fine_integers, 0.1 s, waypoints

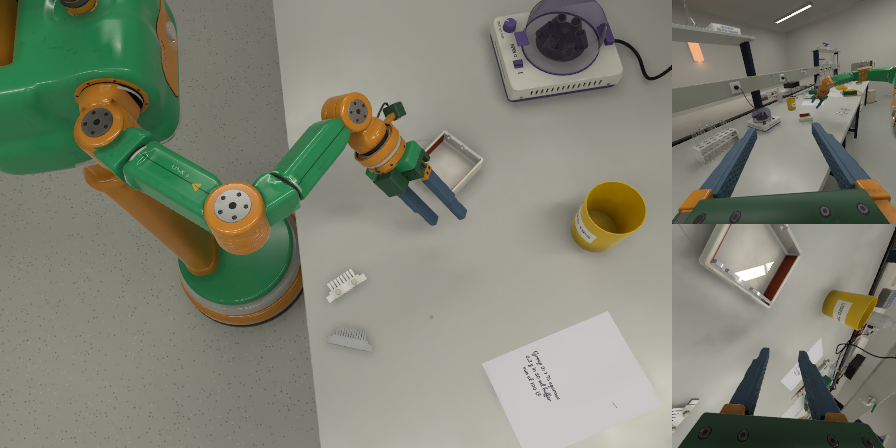R 510 -293 79, 55 -44 -71, 72 -19 67, 42. L 272 348 255, 62 -78 -7, -78 -62 -4, 80. Camera 382 -607 914, -4 36 -93, 99 -12 -9
51035,-29263,7865,19629,13487,2811,4211,27166,34832,25496,17429,-8897,16606,8000

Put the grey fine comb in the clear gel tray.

49573,-32497,7657,21527,10645,4837,4211,27092,34859,25513,17439,-8903,16617,8000
